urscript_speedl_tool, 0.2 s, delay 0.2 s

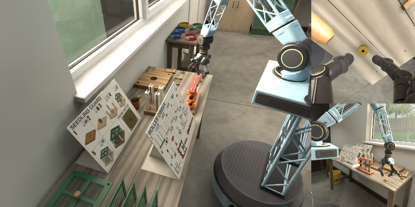R 325 808 1388, 0 100 0, -38 0 93, 40, tips 0 -33 175, 30 123 159, 0 31 178, -30 122 160. Camera 877, -2 61 79, 100 3 0

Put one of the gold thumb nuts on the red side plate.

speedl(in_tool([0.004, -0.001, 0.104, 0.00, 0.00, 0.00]), a=5)
rq_move(188)
set_thumb([0.000, 0.000, 0.000])
set_index([0.000, 0.000, 0.000])
set_middle([0.000, 0.000, 0.000])
set_ring([0.000, 0.000, 0.000])
